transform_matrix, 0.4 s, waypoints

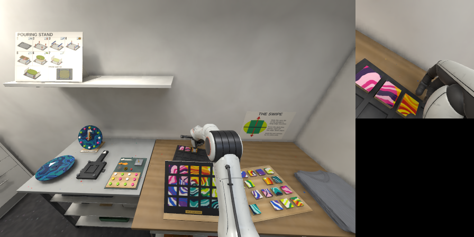R 805 27 38, -6 -3 -100, 98 -20 -5, 28, tips 24 32 155, 23 101 157, 9 62 105, -14 57 93, -30 56 81. Base. Camera 33 160 792, 87 2 -50, 3 -100 0
matrix: 0.194 0.979 -0.061 0.805 0.980 -0.196 -0.033 0.027 -0.044 -0.054 -0.998 0.038; gripper: 0.028; thumb: 0.024 0.032 0.155; index: 0.023 0.101 0.157; middle: 0.009 0.062 0.105; ring: -0.014 0.057 0.093; little: -0.030 0.056 0.081
base: 0.000 0.000 0.000

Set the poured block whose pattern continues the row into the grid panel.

matrix: 0.130 0.990 -0.051 0.778 0.991 -0.131 -0.025 -0.033 -0.031 -0.047 -0.998 0.055; gripper: 0.027; middle: 0.009 0.062 0.106; little: -0.030 0.056 0.084
